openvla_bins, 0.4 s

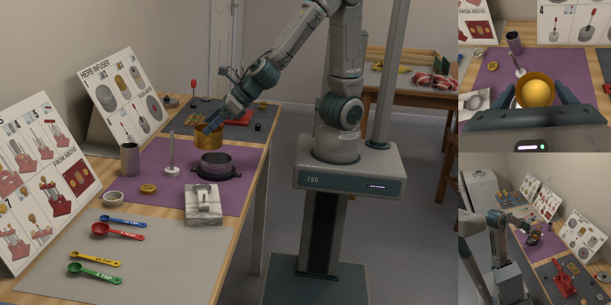R -60 -80 1497, -71 63 32, 7 -39 92, 84. Base. Camera 651, 4 -92 -39

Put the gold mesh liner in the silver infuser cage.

145 142 110 129 116 123 171 128 128 128
